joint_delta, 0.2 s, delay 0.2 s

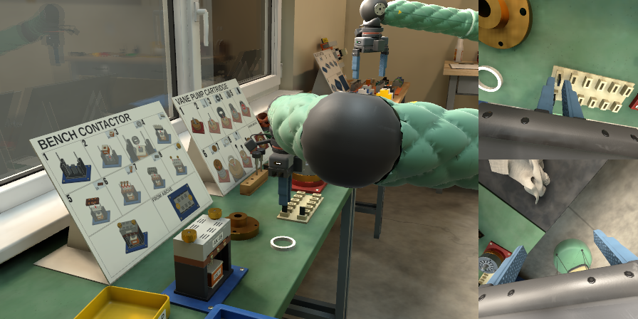R joints 117 48 -98 100 -70 98 -108, 756 -246 281, 0 0 -100, -32 -95 0, 110. L joints 119 67 -121 120 98 -81 67, 649 375 52, 0 0 -100, 31 -95 0, 14. Torso joints 464. Camera 50 1210 474, 63 -71 -30, -75 -66 -1

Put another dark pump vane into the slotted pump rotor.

L493499499501493504501500
